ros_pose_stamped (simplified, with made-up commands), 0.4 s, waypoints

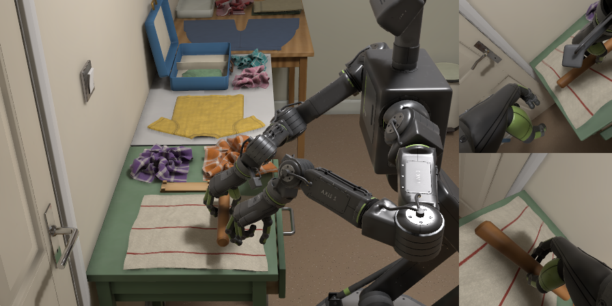R 491 97 843, 0 -14 -99, 100 3 -1, 27, tips 15 27 124, 24 70 125, 6 70 125, -10 43 56, -22 41 51. L 415 317 916, 0 0 -100, -100 6 0, 39, tips 15 -20 124, 23 -74 125, 6 -74 125, -10 -40 66, -22 -39 59. Base. Camera 398 1498 1828, 4 -87 -50, -100 -3 -3
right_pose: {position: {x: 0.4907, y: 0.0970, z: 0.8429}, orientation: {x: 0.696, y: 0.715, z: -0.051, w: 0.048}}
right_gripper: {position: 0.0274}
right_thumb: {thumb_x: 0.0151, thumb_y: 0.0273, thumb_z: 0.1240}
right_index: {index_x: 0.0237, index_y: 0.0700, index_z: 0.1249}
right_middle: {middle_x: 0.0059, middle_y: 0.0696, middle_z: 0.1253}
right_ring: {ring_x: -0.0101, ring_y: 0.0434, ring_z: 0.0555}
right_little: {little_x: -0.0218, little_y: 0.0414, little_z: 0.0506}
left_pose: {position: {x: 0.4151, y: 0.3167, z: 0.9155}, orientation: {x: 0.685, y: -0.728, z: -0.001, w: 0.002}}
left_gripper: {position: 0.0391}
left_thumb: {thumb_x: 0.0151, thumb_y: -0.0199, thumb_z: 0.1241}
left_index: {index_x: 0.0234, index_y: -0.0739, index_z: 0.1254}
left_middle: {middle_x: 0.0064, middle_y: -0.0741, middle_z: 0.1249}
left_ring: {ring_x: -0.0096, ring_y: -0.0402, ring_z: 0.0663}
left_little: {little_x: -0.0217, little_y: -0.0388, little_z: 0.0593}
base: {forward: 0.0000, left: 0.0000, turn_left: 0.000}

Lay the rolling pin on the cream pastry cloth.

right_pose: {position: {x: 0.4878, y: 0.1019, z: 0.8140}, orientation: {x: 0.707, y: 0.704, z: -0.052, w: 0.048}}
right_gripper: {position: 0.0127}
right_thumb: {thumb_x: 0.0164, thumb_y: 0.0466, thumb_z: 0.1181}
right_index: {index_x: 0.0222, index_y: 0.0617, index_z: 0.1231}
right_middle: {middle_x: 0.0056, middle_y: 0.0593, middle_z: 0.1220}
right_ring: {ring_x: -0.0102, ring_y: 0.0437, ring_z: 0.0553}
right_little: {little_x: -0.0210, little_y: 0.0406, little_z: 0.0512}
left_pose: {position: {x: 0.4152, y: 0.3162, z: 0.9157}, orientation: {x: 0.685, y: -0.728, z: 0.000, w: 0.001}}
left_gripper: {position: 0.0392}
left_thumb: {thumb_x: 0.0152, thumb_y: -0.0196, thumb_z: 0.1241}
left_index: {index_x: 0.0234, index_y: -0.0741, index_z: 0.1255}
left_middle: {middle_x: 0.0064, middle_y: -0.0742, middle_z: 0.1249}
left_ring: {ring_x: -0.0097, ring_y: -0.0397, ring_z: 0.0657}
left_little: {little_x: -0.0215, little_y: -0.0388, little_z: 0.0592}
base: {forward: -0.0001, left: 0.0002, turn_left: 0.000}
